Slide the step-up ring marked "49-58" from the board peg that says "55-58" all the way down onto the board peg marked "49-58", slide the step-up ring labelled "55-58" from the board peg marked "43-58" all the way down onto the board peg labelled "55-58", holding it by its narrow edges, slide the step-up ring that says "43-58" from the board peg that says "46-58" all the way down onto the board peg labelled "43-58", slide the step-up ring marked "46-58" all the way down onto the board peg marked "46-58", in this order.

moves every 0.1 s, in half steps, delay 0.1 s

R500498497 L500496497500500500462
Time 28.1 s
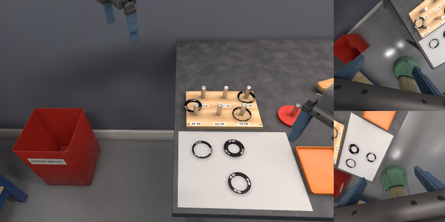C549 R564584297500600500561500421110e611549181 L471580393500600500561500421110e348555385

L507500496
L517508497
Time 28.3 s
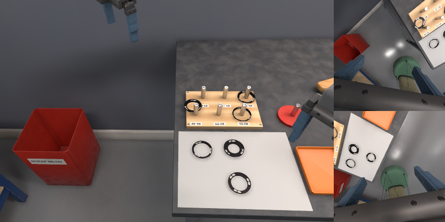C549 R564584297500600500561500421110e611549181 L471580393500600500561500421099e348555385

L538520499
L562530501
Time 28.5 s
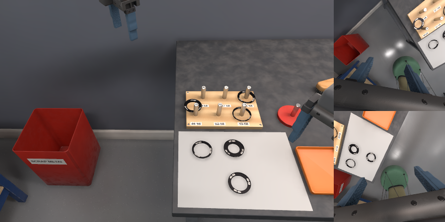C549 R564584297500600500561500421110e611549181 L474582393500600500561500421072e350554386

L582540498e575452517
L591546499e586452517
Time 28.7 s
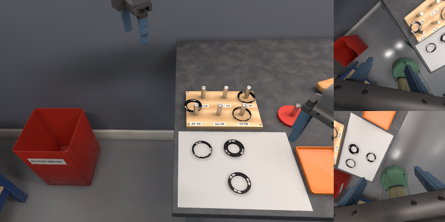C549 R564584297500600500561500421110e611549181 L480585393500600500561500421072e355550387

R499496496 L595550500e596456518
L595550500e600464517
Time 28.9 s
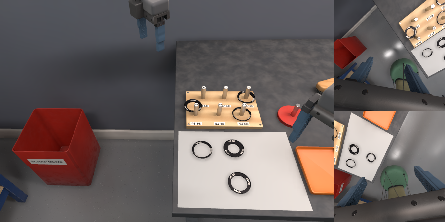C549 R564584297500600500561500421110e611549182 L492592394499600500561500421072e364545389

L595550500e604470516
L595550500e607480516
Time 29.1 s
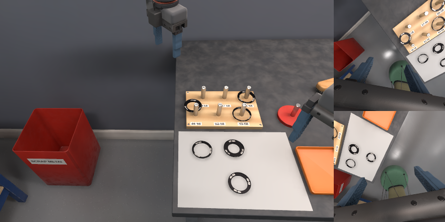C549 R564584297500600500561500421110e611549182 L502598394499600500561500421072e373541390

L595548500e613484513
L595548500e613490510
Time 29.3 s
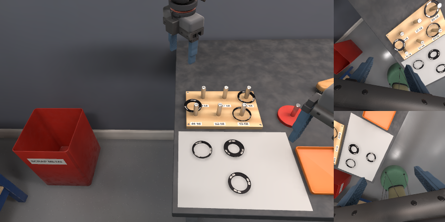C549 R564584297500600500561500421110e611549182 L510602394499600500561500421072e384538392

L595548500e613496507
L595548500e614504506
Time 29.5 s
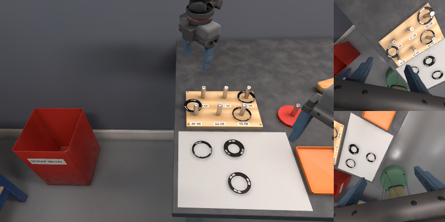C549 R564584297500600500561500421110e611549182 L521608395499600500561500421072e395537393

L595548500e614518506
L596548501e610544510
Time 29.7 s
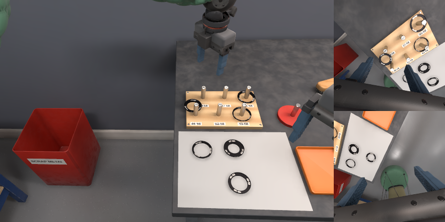C549 R564584297500600500561500421110e611549182 L534615395499600500561500421072e406536393

L596550501e610550507
L593550501e612538497
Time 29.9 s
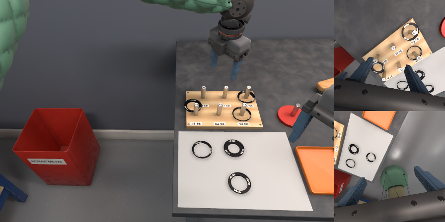C549 R564584297500600500561500421110e611549182 L545621396499600499561500421072e417540394

L588544499e606530492
L579540498e598530489
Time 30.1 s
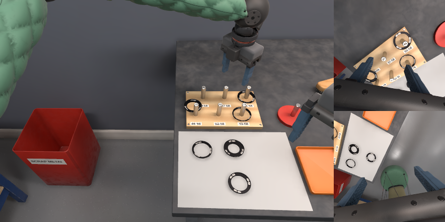C549 R564584297500600500561500421110e611549182 L555627396499600499561500421072e428543394

L558528499
L538516499
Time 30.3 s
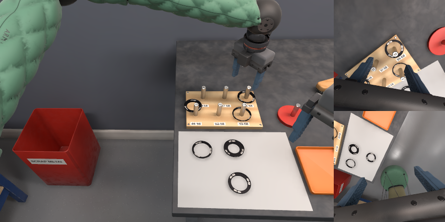C549 R564584297500600500561500421110e611548182 L563632396499600500561500421072e437545393

L518504499
hold
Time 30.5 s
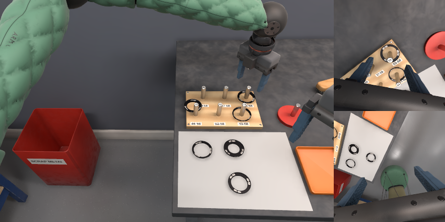C549 R564584297500600500561500421110e611548182 L566633396499600500561500421072e442547392

hold
hold
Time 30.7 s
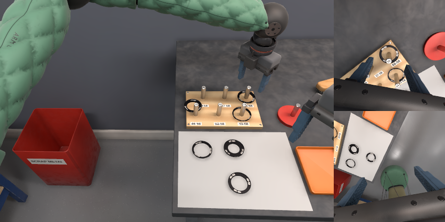C549 R564584297500600500561500421110e611548182 L566633396500600500561500421072e442547392

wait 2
L499496499
L497494497
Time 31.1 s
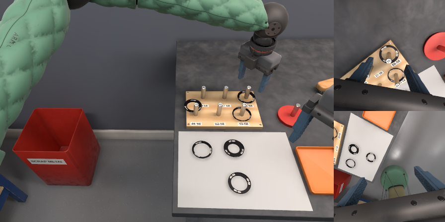C549 R564584297500600500561500421110e611548182 L566633396500600500561500421072e442547392

L497492497
hold
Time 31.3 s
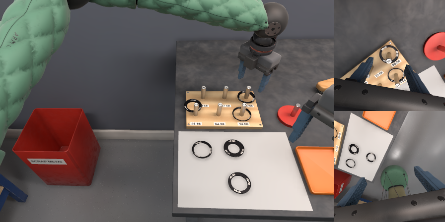C549 R564584297500600500561500421110e611548182 L566633396500600500561500421072e442547392

hold
hold
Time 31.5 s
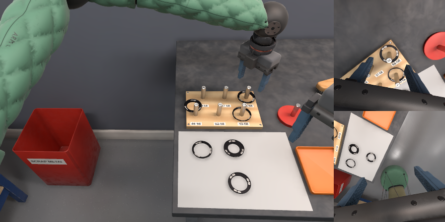C549 R564584297500600500561500421110e611548182 L566633396500600500561500421072e442547392

L499518499
L500542500
